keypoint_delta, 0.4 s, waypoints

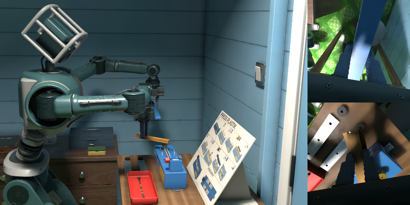R -36 547 1839, 0 100 0, 47 0 88, 16. L 5 505 2188, 0 100 -1, 99 0 12, 25. Base. Camera 1477, 0 21 98, 100 -2 0

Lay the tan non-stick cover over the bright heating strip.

R572502447499500525502500476 L500499500475500497525500503 B500500500
